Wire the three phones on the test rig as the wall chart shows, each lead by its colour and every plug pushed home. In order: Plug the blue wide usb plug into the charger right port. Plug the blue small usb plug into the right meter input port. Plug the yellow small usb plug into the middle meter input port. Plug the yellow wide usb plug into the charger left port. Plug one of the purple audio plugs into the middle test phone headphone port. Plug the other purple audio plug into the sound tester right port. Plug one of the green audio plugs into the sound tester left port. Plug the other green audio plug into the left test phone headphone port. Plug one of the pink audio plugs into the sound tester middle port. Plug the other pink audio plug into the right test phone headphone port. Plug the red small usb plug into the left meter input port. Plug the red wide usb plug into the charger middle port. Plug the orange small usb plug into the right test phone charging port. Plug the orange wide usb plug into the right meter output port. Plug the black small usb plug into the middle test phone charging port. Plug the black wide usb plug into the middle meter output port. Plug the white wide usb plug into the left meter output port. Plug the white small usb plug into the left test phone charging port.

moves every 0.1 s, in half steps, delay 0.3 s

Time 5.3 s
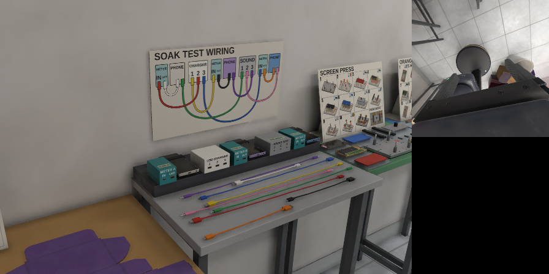C520 R666568452500600499588500548110e649498371

hold
B503500500
B510499501
B520499503
B531498504
B540498504
B548497505
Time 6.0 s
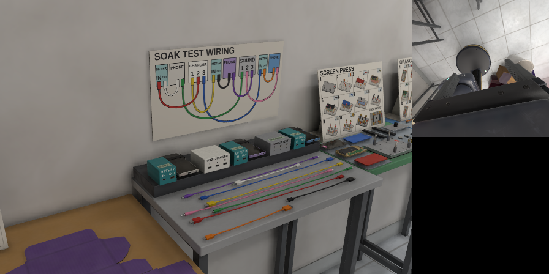C520 R665568455500600500588500548110e649498373

B555497506
B560497507
B564497507
B566496508
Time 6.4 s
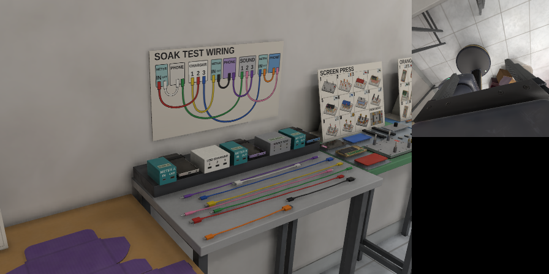C520 R655568472500600500587500550110e641498388

B566496508
B567497507
B563497507
B559497507
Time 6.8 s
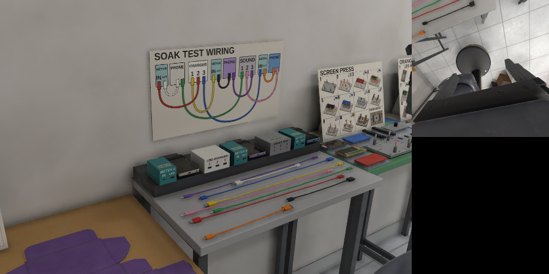C520 R640568497500600500586500552110e629498412

B554497506
B547497505
B540498505
B530498504
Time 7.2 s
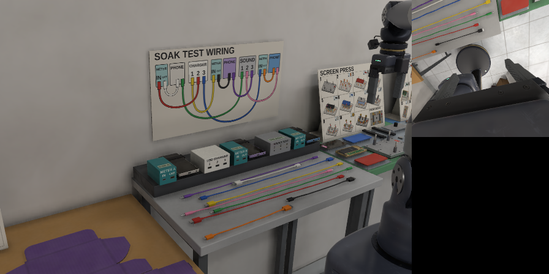C520 R625568522501600499585500553110e615498437

B519499502
B509499501
hold
hold
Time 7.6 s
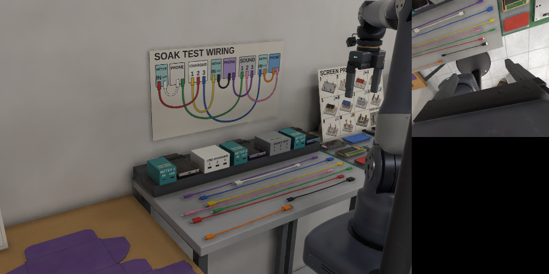C520 R616568536501600499584500554110e606498452

hold
hold
R488504498500500500460
R472512495500500500460
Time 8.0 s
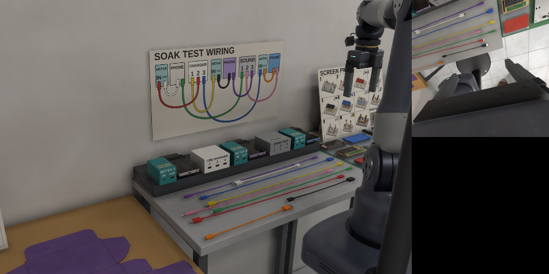C520 R616568537500600500584500554110e605498454

R448522491500500500460
R426530487500500500460
R410536486500500500460
R403538486499500502460
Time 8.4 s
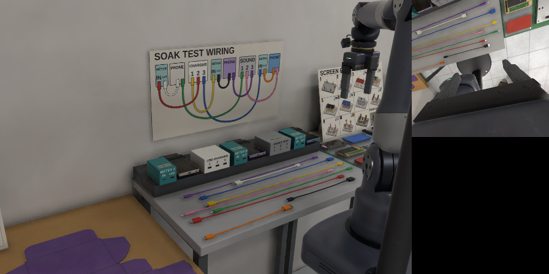C520 R611570536501600500584500555095e605498454

R401540485499502502467
R401540485
R402540483
R402540483
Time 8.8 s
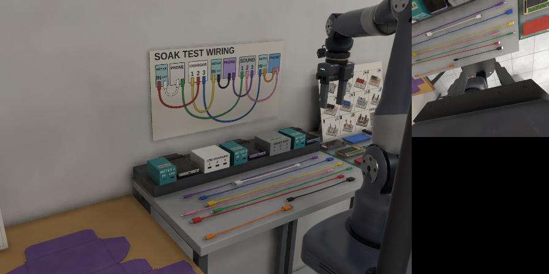C520 R592578533501600500584499554059e604498453

R401540485
R401540485
R408538485
R418534487
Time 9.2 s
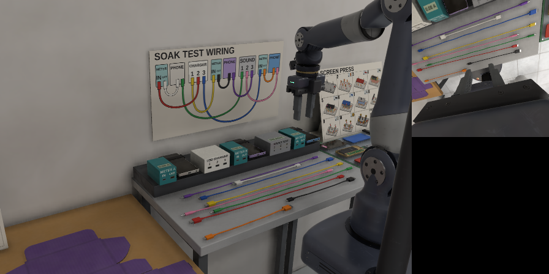C520 R570586530501600500584499554039e602498458

R439524492
R463514496
R486506497
R496502499
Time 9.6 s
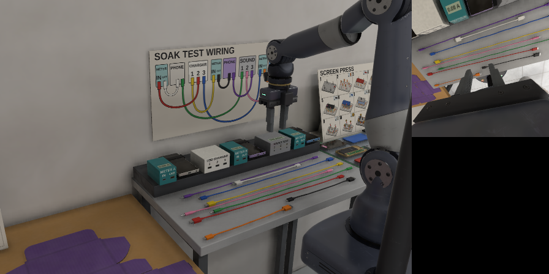C520 R551595527501600500584499554039e595499465

hold
hold
hold
hold
R504498501
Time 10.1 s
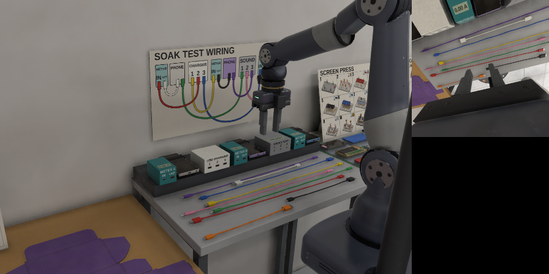C520 R547596527501600500584500554039e592500467

hold
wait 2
R512502508502508501500
R525504519500516500500
R546506537499528502500
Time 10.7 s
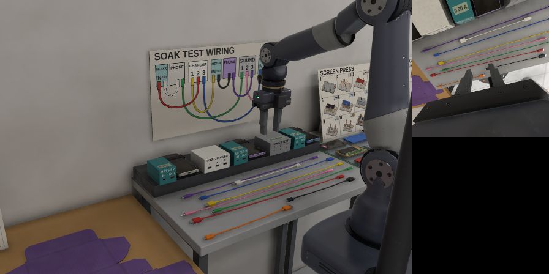C520 R548596527500600500584500554039e593500467

R566512554500542500500
R586516570500554500500
R597518580500560500500
R600516583500564500500
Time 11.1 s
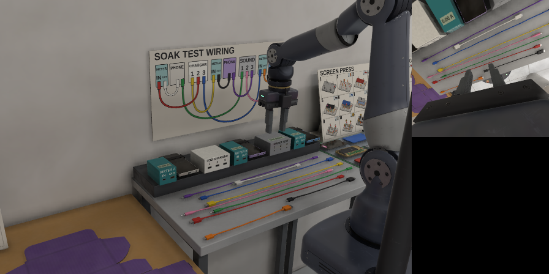C520 R555597533500600500592500539039e593500468

R598518583501564498500
R600518585501564498500
R600518585501564498500
R602518586503564499500
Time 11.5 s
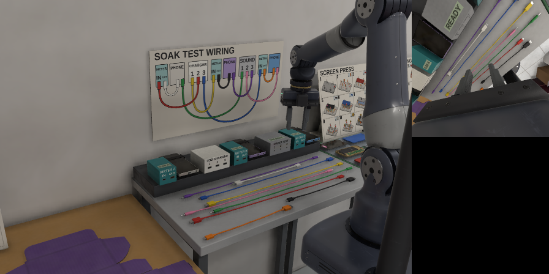C520 R576601550499600499600501494039e596502478

R600518583503564499500
R597520580501564498500
R592526576501560498500
R572540561501546498500
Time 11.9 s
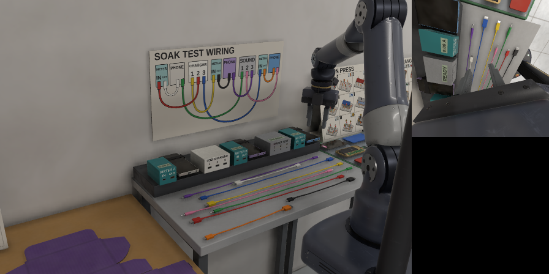C520 R597605569499600500585500448039e601508492

R544554538502528501500
R521564520502514501500
R510566508501506498500
R502552501501502498500
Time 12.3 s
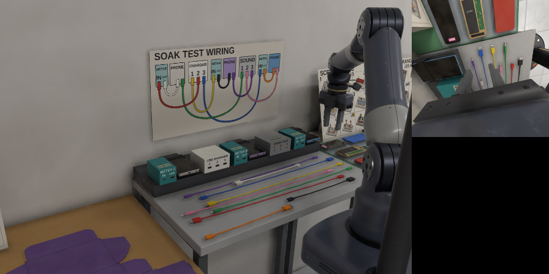C520 R615612583500600499559499419039e608517506

R499536497
R499516497
hold
hold
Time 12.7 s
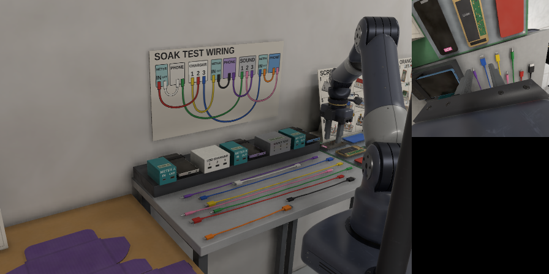C520 R617625585500600499555500416039e610523513

R501498498
hold
R499498497
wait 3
R499506496500500500483
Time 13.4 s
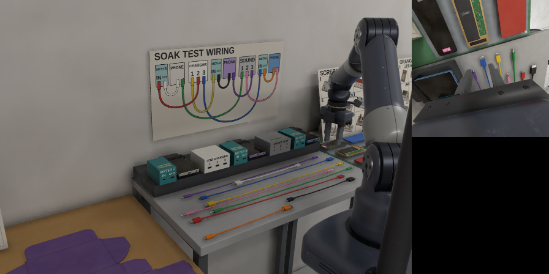C520 R617626585500600500555500417039e610523514

R499518491500502500500
R496534488
R494546485502502501500
R494548485
R495542490500502500500
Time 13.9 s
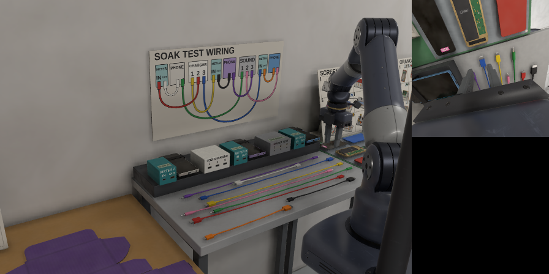C520 R617628584500600500555500416027e610524514

R498536493
R501528496
R501516498
R501508498
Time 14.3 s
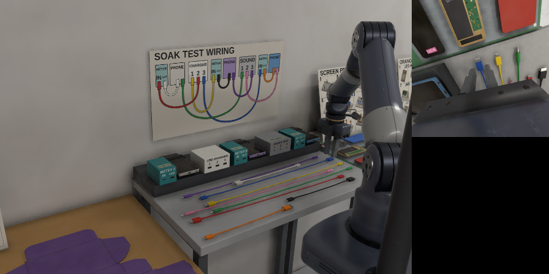C520 R615638582500600500554500416022e610526517

R501504498
R501504498500500500477
hold
hold
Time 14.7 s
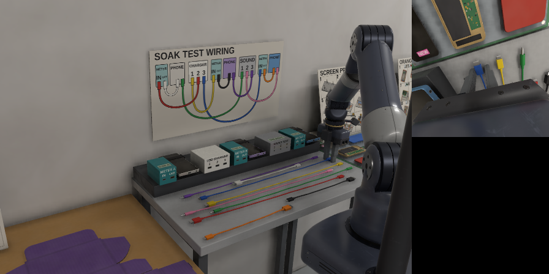C520 R615643581500600500553500415022e610528519

hold
hold
hold
R498492495502498501500
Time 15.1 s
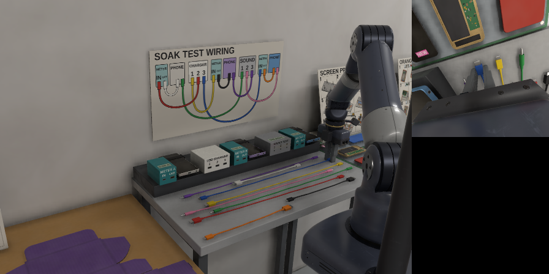C520 R616643581500600500553500415015e610528519

R498478487502494501500
R499452472500486500500
R497430459500480500500
R485424444500474500500
R470430433498466499500
R451448426498460499500
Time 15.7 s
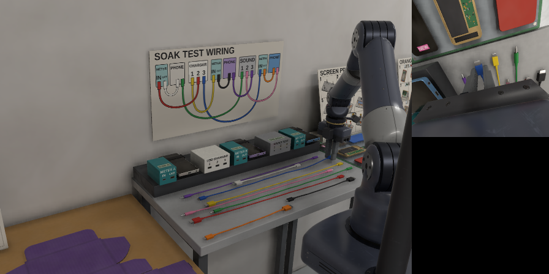C520 R615638578500600500558500418015e610524514

R437468425498456499500
R427482424500454500500
R424492427499456502500
R419494428497456501500
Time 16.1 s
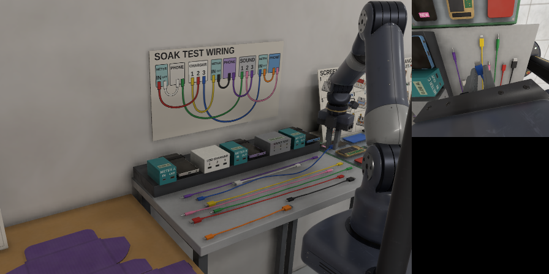C520 R609624564500600500576500435015e606512499

R418496430500456500500
R417496433500456500500
R413498440499458502500
R407500445497456501500
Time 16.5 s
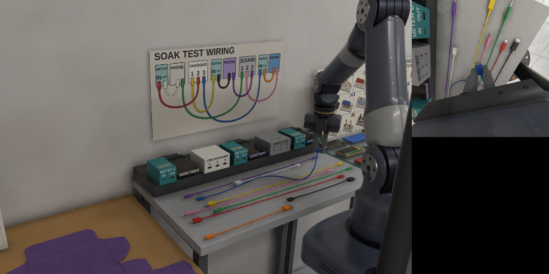C520 R592621549500600500593500464015e600505487

R404500452497458501500
R402500460499458502500
R398502469499460502500
R394504476499462502500
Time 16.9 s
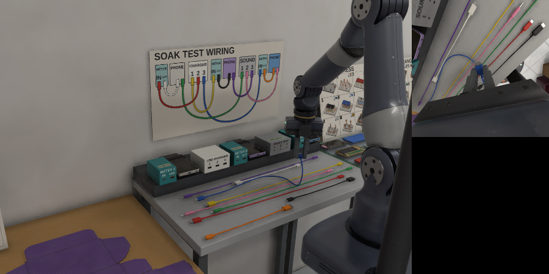C520 R573621535501600500600499497015e594503479

R395506485499464502500
R395508487499464502500
R398508490499466502500
R415512502500474500500
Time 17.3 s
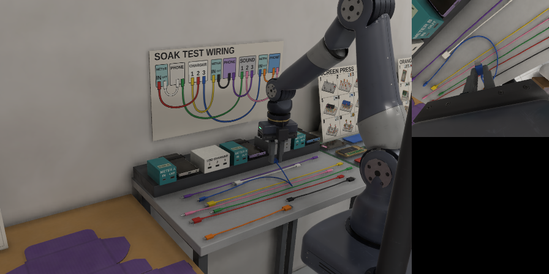C520 R551621528501600500596499527015e585504478

R433516515500482500500
R453522526499490502500
R468524531
R479522529
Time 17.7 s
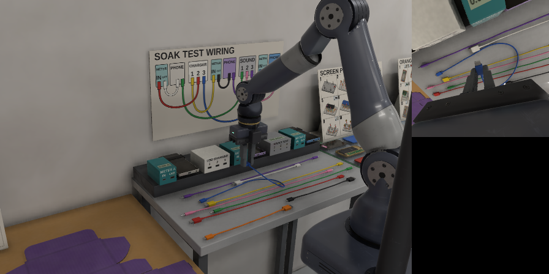C520 R529623527501600500587499550015e574509482

R486516523
R494508513
hold
hold
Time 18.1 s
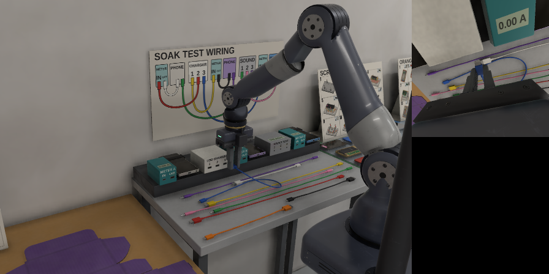C520 R521628533500600500584500554015e567515488

hold
hold
hold
hold
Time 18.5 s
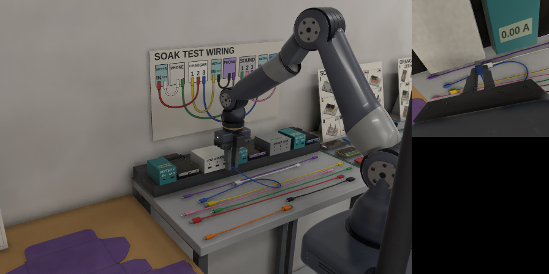C520 R520629535500600500584500554015e565516489

hold
hold
hold
hold
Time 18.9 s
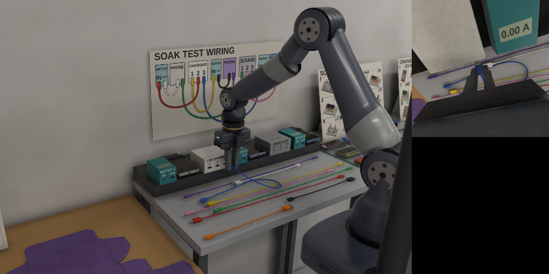C520 R520629535500600500584500554015e565516489

hold
hold
hold
R497498508500498500500
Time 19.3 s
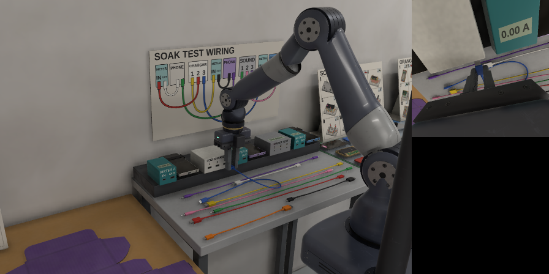C520 R520629535500600500584500553015e565516489

R493498514
R492498516
R490498516
R490498516
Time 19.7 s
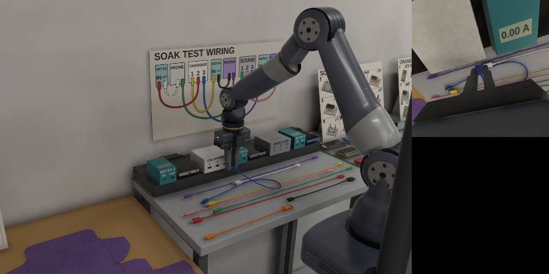C520 R520629535500600500584500554015e565517490

R490498518
hold
hold
R498498506
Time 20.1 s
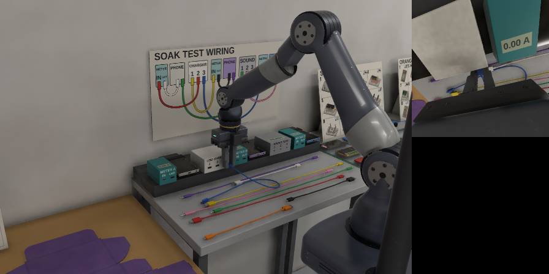C520 R518629538501600499584500554015e564519492

R499498504
R502498501
R503498499
hold
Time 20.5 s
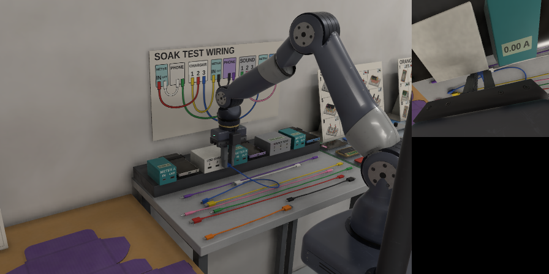C520 R517629539501600499584500554015e563519492

R503498499
hold
hold
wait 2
R504498499
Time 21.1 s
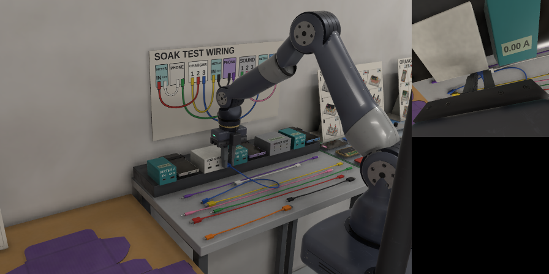C520 R517629539500600500584500554015e564519492

hold
hold
R505498498500500500515
R505498498500500500505
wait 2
R503492499
R503482499
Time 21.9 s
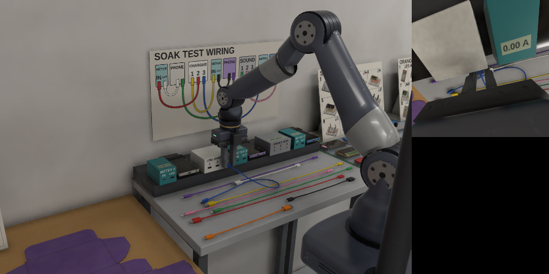C520 R518629539500600500584500554020e564518492

R501466492500494500520
R498448480500480500500
R491450470500464500500
R484470461500446500500
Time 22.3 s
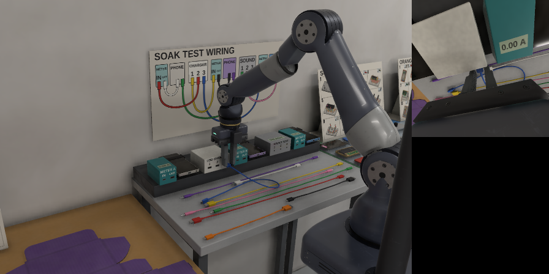C520 R518627538500600500584500555020e565518491

R479488457500436500500
R478494454500432500500
R478496454500434500500
R480498455500434500500
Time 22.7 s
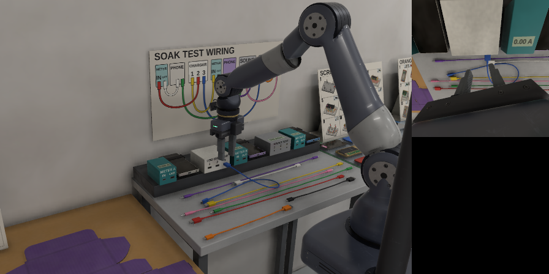C520 R515619531500600500562500578040e567513485

R480498455500434500500
R478496454500434500500
R478496454500434500500
R478498454500432500500
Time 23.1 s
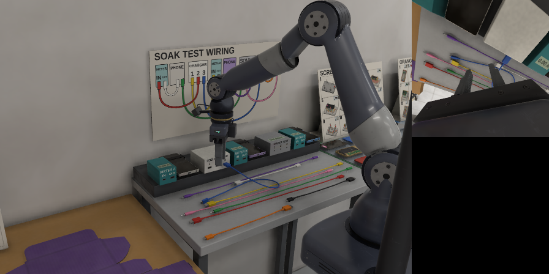C520 R510618522501600500516500599040e565512480

R479500457499434502500
R479504457499434502500
R480516459500438500500
R483530463500446500500
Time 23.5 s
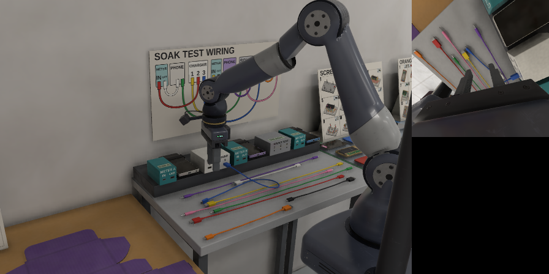C520 R504618512501600501465500594040e563512476

R488536473500462500500
R496532488500482500500
R501520498
R502508501499500502500
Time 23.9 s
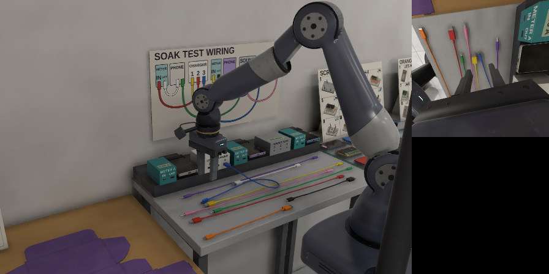C520 R500623503500600500429500571040e560513473

hold
hold
hold
hold
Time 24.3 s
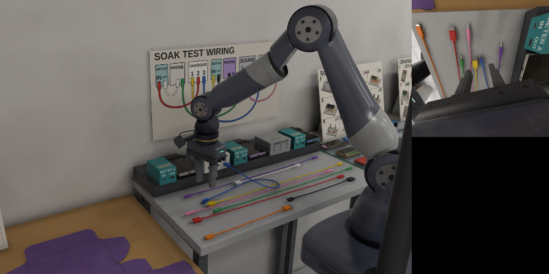C520 R499627503500600500426500567040e557515474

hold
R502498501
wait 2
R501504504500508500475
R499512508500514500500
R501528509500512500500
R501542503
R502550501
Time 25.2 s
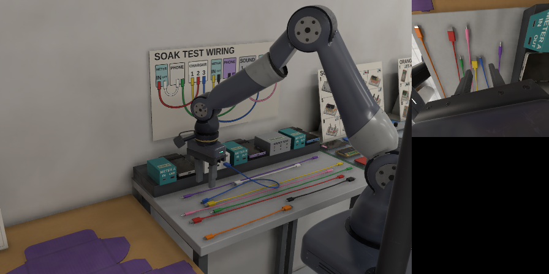C520 R499627503500600500429500570036e557515474

R503550499
R503542499
R503530499500500500485
R502516501
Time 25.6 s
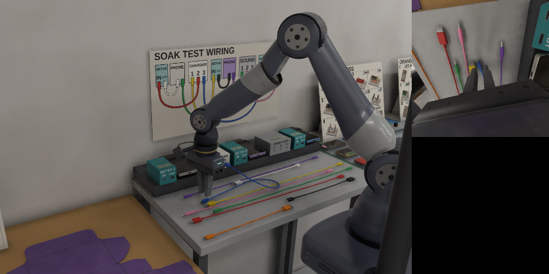C520 R499637504500600500431500573015e553519476

hold
hold
R499512504
R499500504
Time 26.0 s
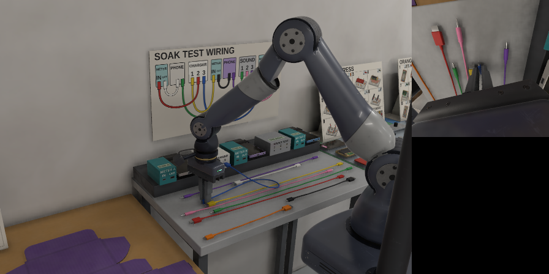C520 R499641503501600500431501573006e550521478

R493488502
R478478490
R464478477
R462496476
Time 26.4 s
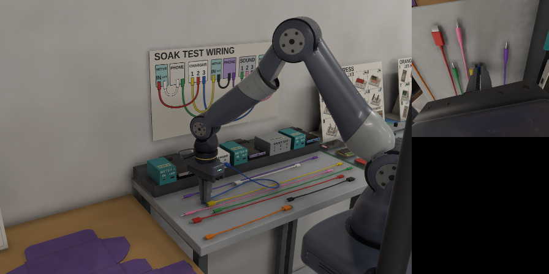C520 R499641504501600500431501573006e550521478

R469514481
R483522488
R497520497
R503512499
